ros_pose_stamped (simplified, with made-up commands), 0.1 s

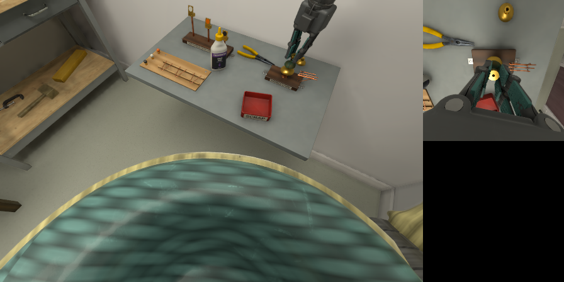R 677 -238 115, 0 1 -100, -67 -74 -1, 18. Base. Camera 114 5 504, 46 4 -89, 8 -100 0
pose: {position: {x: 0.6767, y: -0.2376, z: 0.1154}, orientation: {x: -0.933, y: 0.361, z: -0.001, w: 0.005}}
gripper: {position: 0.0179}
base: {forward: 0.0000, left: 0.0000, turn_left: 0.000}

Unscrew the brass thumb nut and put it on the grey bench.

pose: {position: {x: 0.6769, y: -0.2375, z: 0.1160}, orientation: {x: -0.940, y: 0.342, z: 0.000, w: 0.005}}
gripper: {position: 0.0002}
